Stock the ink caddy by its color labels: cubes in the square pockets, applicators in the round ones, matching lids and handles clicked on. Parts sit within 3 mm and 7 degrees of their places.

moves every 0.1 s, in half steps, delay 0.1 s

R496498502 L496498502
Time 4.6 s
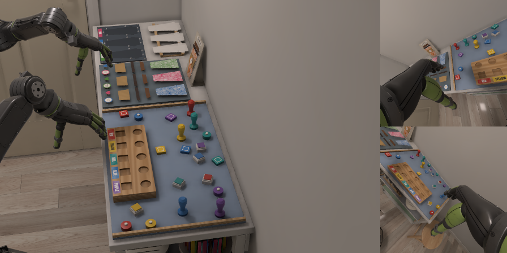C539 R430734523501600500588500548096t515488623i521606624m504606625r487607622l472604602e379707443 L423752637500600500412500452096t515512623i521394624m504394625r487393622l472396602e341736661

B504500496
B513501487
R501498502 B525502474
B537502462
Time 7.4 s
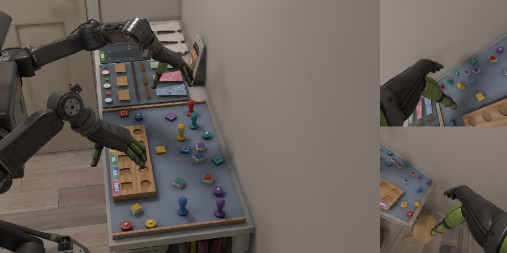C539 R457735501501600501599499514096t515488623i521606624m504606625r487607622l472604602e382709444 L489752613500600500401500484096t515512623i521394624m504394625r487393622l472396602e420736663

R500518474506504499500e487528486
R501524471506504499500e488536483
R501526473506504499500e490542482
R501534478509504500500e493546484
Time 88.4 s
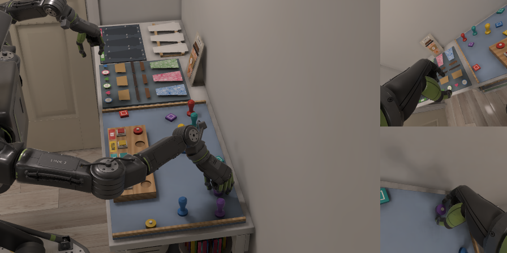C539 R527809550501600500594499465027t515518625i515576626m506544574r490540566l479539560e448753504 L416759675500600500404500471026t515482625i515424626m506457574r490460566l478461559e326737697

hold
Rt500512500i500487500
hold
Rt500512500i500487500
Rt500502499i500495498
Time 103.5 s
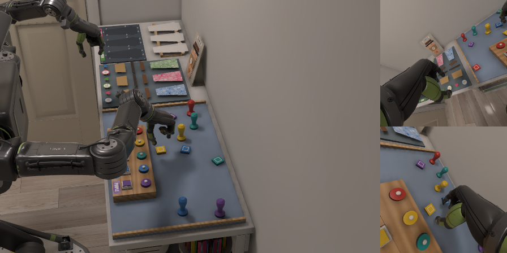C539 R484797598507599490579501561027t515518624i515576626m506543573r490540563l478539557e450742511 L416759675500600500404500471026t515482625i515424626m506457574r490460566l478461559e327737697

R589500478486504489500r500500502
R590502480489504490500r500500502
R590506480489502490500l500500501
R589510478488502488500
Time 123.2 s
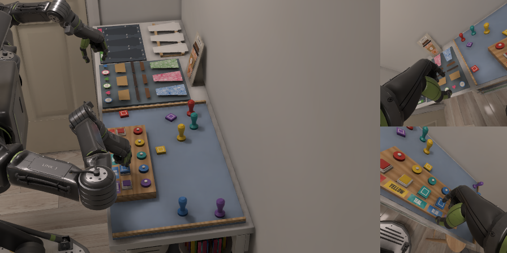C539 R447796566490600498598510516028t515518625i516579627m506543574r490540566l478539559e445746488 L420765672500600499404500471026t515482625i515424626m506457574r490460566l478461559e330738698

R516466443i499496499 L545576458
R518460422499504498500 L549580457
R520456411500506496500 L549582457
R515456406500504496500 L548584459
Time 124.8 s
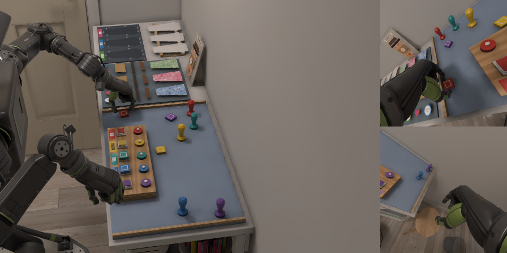C539 R449761491500600500600500504026t515518624i515576626m506543574r490540566l478539559e382742436 L443806652500600499404500472026t515482625i515424626m506457574r490460566l478461559e364758700

R490490467e472512497 Le502496499
R495494485500502500500
hold
hold
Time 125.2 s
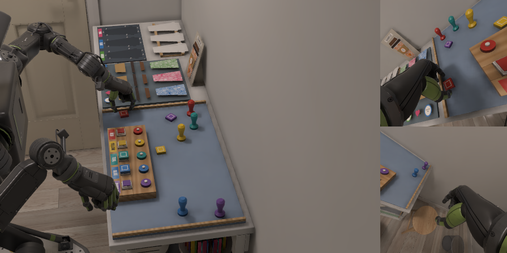C539 R447759485501600500600499503026t515518624i515576626m506543574r490540566l478539559e374745435 L443806652500600499404500472026t515482625i515424626m506457574r490460566l478461559e364757700

hold
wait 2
R502500504 L498500501
hold
hold
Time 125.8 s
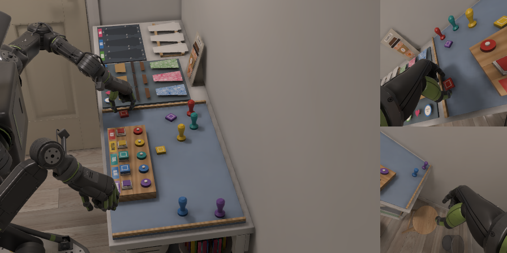C539 R447759485501600500600499502026t515518624i515576626m506543574r490540566l478539559e375745435 L443806653500600499404500472026t515482625i515424626m506457574r490460566l478461559e364757700

hold
L499504503501500497500
L499510503
L501516502
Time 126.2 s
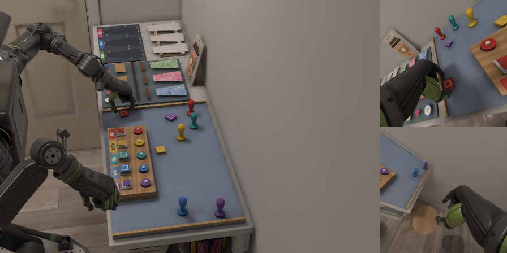C539 R447760485501600500600499502026t515518624i515576626m506543574r490540566l478539559e375745435 L443807653501600500404501472026t515482625i515424626m506457574r490460566l478461559e363757700

L503516501
L500512500
L500508500
hold
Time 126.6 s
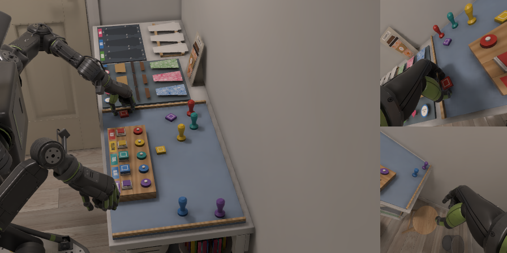C539 R447760485501600500600499502026t515518624i515576626m506543574r490540566l478539559e375745435 L443810653501600500404501472026t515482625i515424626m506457574r490460566l478461559e363758700

hold
hold
Lt500488500i500513500
hold
Lt500488500i500513500
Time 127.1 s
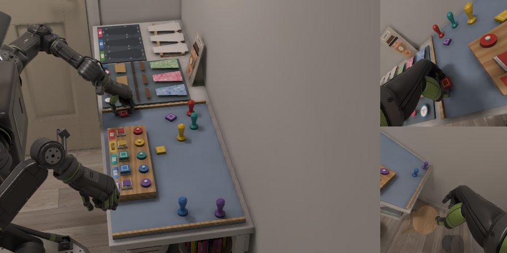C539 R447760485501600500600499502026t515518624i515576626m506543574r490540566l478539559e375745435 L443810653501600500404501472018t515476625i515431626m506457574r490460566l478461559e363758700

Lt500498499i500505498
Lt501492497i502510496m500500498r500500499l501499499
Lt501486496i502515495m500500497r500500497l501499497
L500494500t501483496i502515496m500500497
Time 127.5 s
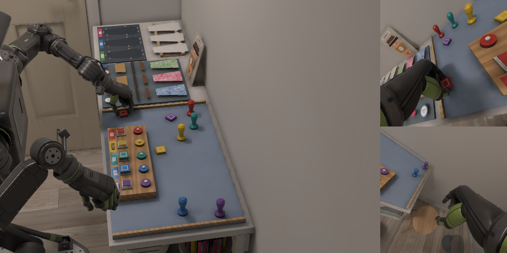C539 R447760485501600500600499502026t515518624i515576626m506543574r490540566l478539559e375745435 L443810653501600500404501472016t515476625i515434625m506457573r490460565l479461559e363758700

L500482500m500500497r500500497l501500497
L500468489m500500497r500500497
L500458470500502500500m500500497l500500498
L502458445500506500500m500500497r500500497l500500498
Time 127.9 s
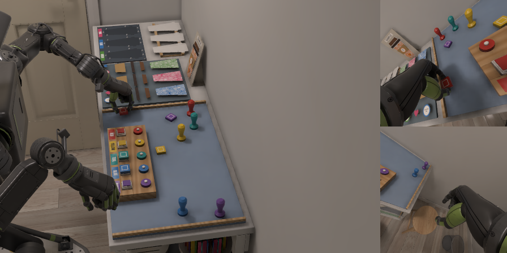C539 R447759485501600500600499502026t515518624i515576626m506543574r490540566l478539559e375745435 L443805651502600500404501472015t515475625i515433626m506456569r490460561l479461555e364758700

L503464422500508500500
L503472411500510500500m500500497r500499497l500499498e583522470
L503478407501510502500e591518464
L503484411501510502500m500500497l500499498
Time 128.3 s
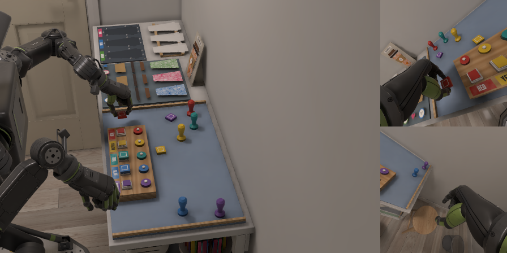C539 R447760485501600500600499502026t515518624i515576626m506543574r490540566l478539559e375745435 L444798634502600500402502479015t515475625i515433626m507456566r491459558l479460553e377762696

L502490420498510501500m500499498r499499498
L499496439498508501500
R499498503 L498500461
L500502480m500499499r500498499l500499499
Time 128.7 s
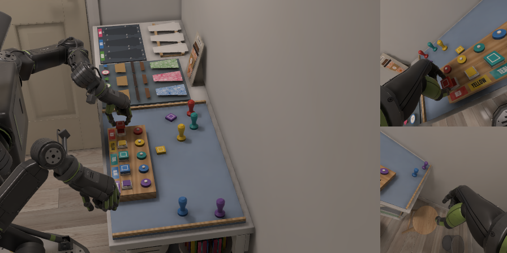C539 R447760485501600500600499502026t515518624i515576626m506543574r490540566l478539559e375745435 L444797618501600500401501485016t515475625i515433626m507456564r490458556l478459551e394765687

L501502493
L499502498
L498500501
hold
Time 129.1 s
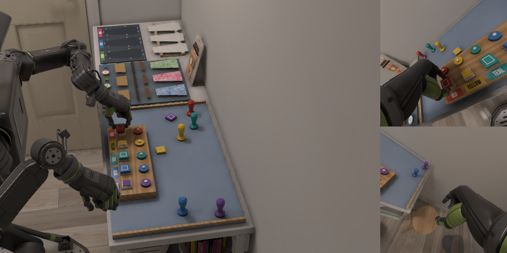C539 R447760485501600500600499502026t515518624i515576626m506543574r490540566l478539559e375745435 L444797616501600499401501485016t515475625i515433626m507455563r490457556l478458550e397767684

hold
L501504502504500500500
L501508502507500501500
L500510500
L501510502
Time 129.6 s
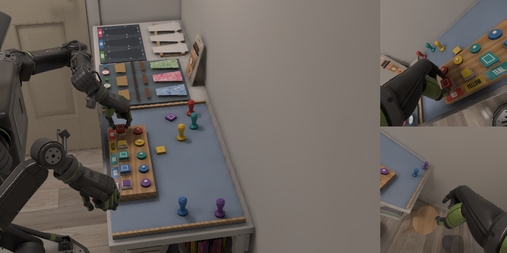C539 R447760485501600500600499502026t515518624i515576626m506543574r490540566l478539559e375745435 L444798616500600502401500485016t515475625i515433626m507455563r490457556l478458550e398767684

L499510503
L499508503
L498506501
hold
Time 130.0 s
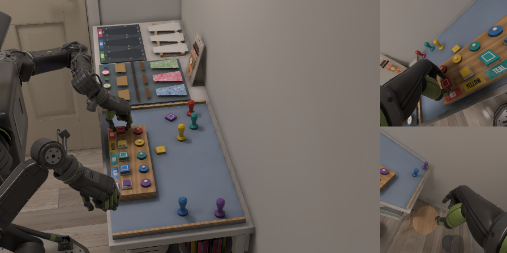C539 R447760485501600500600499502026t515518624i515576626m506543574r490540566l478539559e375745435 L445801616500600503401500485016t515475625i515433626m507455563r490457556l478458550e397768683

hold
L499500503
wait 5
L499500503
hold
hold
Lt501488497i502511497
L499498503t500496499i500504499
Lt500501500i500499500
L499496503t500503500i500497500
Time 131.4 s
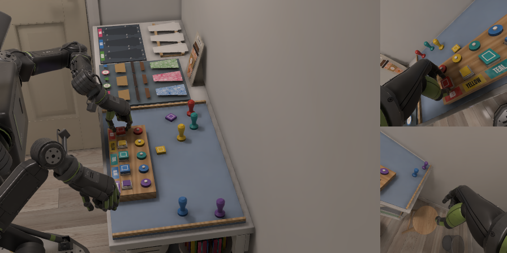C539 R447760485501600500600499502026t515518624i515576626m506543574r490540566l478539559e375745435 L444801616500600503401500485017t515476624i515433626m507455563r490457556l478458550e397768684

L500490500t500505500i500495500
L498482501t500508500i500492500m500501505r500502504l500502504
L489480500498500505500t500504500i500494500m500502507l500501503
L478484499495500513500i500497500m500502507r500502507l501502506
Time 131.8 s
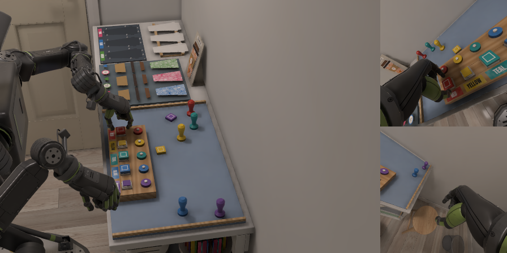C539 R447760485501600500600499502026t515518624i515576626m506543574r490540566l478539559e375745435 L444798616500600502401500485027t514482625i515426626m507456565r490458558l478459552e398767684

L472490497493500514500m500500506r500500504l501501503
L475496498495500513500i500501500m500500505r500500502l500500502
L482508499497500508500r500500502l500500502
L494518501
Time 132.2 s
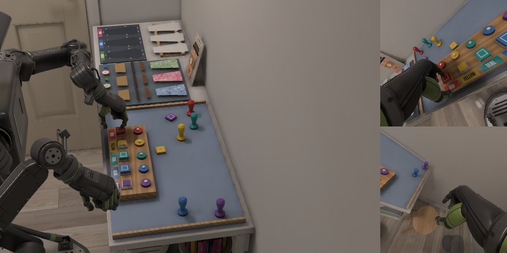C539 R447760485501600500600499502026t515518624i515576626m506543574r490540566l478539559e375745435 L438797615490599499402490485027t514482625i515424626m507457573r490459562l478460556e398766684

L498522501r500500502
L495530502r500500502l500500502e491506504
L495536502i501498500
L493540503r500501501l501500501
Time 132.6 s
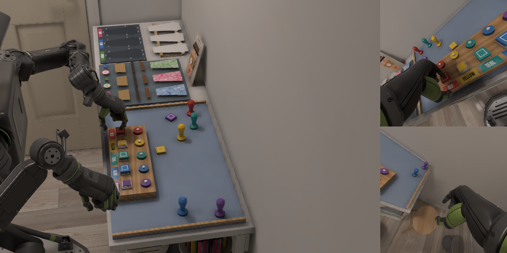C539 R447759485501600500600499502026t515518624i515576626m506543574r490540566l478539559e375745435 L439799615493600498401493485026t514482625i514427625m507457574r490459565l478461559e397767684

L492538501
Li501496503
Li501495503
Li501494503
L492532501i501493503
